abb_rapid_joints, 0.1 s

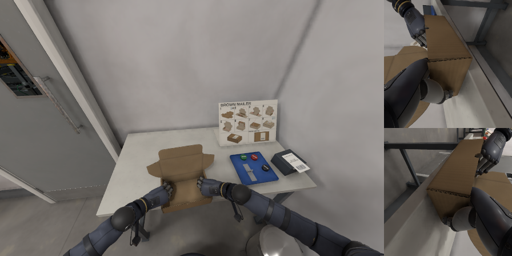R joints 4 44 -42 115 32 -31 -61, 452 -130 804, 74 -2 -67, -2 100 -6, 5, tips 12 39 124, 20 58 124, 4 60 124, -13 59 121, -28 61 109. L joints 2 40 -43 115 22 -27 -51, 442 91 809, 75 -2 -66, -3 100 -7, 17, tips 10 -37 125, 20 -71 125, 3 -68 125, -12 -64 122, -27 -64 110. Torso joints 734. Base. Camera 131 -12 1456, 77 -11 -63, -14 -99 0
T_ROB_R: MoveAbsJ [3.9,43.9,-41.6,114.7,31.8,-30.8,-61.2], vmax, fine, tool0;
T_ROB_R: g_MoveTo 5.1;
T_ROB_R: Set_thumb [11.9,38.6,124.5];
T_ROB_R: Set_index [20.3,57.9,123.8];
T_ROB_R: Set_middle [3.9,59.6,124.3];
T_ROB_R: Set_ring [-13.0,59.3,120.7];
T_ROB_R: Set_little [-27.6,61.0,109.0];
T_ROB_L: MoveAbsJ [1.6,39.7,-43.0,115.4,22.0,-26.7,-50.6], vmax, fine, tool0;
T_ROB_L: g_MoveTo 17.4;
T_ROB_L: Set_thumb [9.5,-37.0,124.5];
T_ROB_L: Set_index [20.0,-70.9,125.4];
T_ROB_L: Set_middle [2.9,-67.8,124.9];
T_ROB_L: Set_ring [-12.4,-64.3,121.5];
T_ROB_L: Set_little [-27.1,-64.2,109.6];
Set_torso [734.0];
Set_base [0.0,0.0,0.0];

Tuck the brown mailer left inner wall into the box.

T_ROB_R: MoveAbsJ [3.8,43.8,-42.0,113.8,31.6,-30.0,-61.7], vmax, fine, tool0;
T_ROB_R: g_MoveTo 0.0;
T_ROB_R: Set_thumb [16.4,53.6,119.4];
T_ROB_R: Set_index [20.0,49.6,120.8];
T_ROB_R: Set_middle [4.0,58.6,124.0];
T_ROB_R: Set_ring [-13.0,59.0,120.6];
T_ROB_R: Set_little [-27.4,60.0,109.1];
T_ROB_L: MoveAbsJ [2.6,39.9,-43.4,116.0,22.5,-28.9,-50.3], vmax, fine, tool0;
T_ROB_L: g_MoveTo 1.0;
T_ROB_L: Set_thumb [18.6,-70.7,109.1];
T_ROB_L: Set_index [20.6,-51.5,120.3];
T_ROB_L: Set_middle [3.8,-59.4,122.4];
T_ROB_L: Set_ring [-12.2,-60.9,120.6];
T_ROB_L: Set_little [-27.0,-64.3,109.5];
